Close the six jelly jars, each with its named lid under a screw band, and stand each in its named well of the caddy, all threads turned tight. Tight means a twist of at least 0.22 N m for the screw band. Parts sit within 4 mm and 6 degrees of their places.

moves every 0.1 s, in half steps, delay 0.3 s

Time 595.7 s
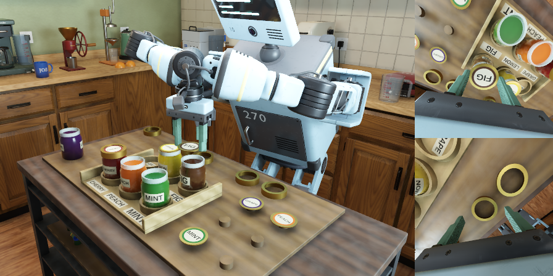C522 R496618517500600500480500598090e440544566 L489593459500600500411500546062e564558457

hold
hold
R498502499 L500502500
R499522497 L503514507
R502540497 L508526513e511504490
R502542497 L508532513e512510489
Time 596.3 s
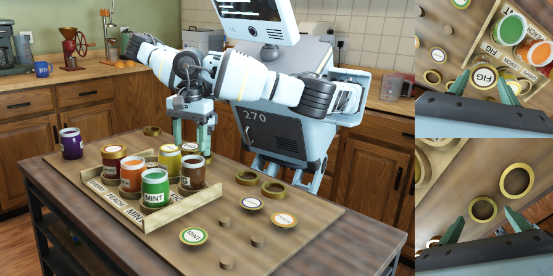C522 R496620517500600500476500597090e440544565 L489593459500600500411500546062e564558457

R501532498 L506530509
R500518500 L503530507
L501526503
R500500500 L501512503
hold
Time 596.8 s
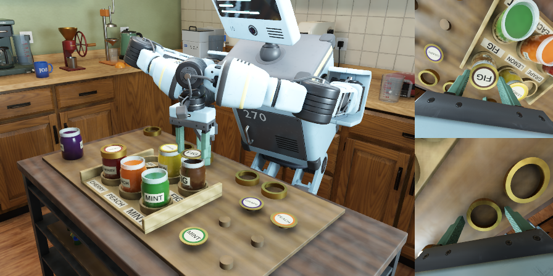C522 R496629516500600500476500597090e440548562 L491601461500600500411500546062e566561455

hold
hold
hold
R500500500500500500470 L500500500500500500520
hold
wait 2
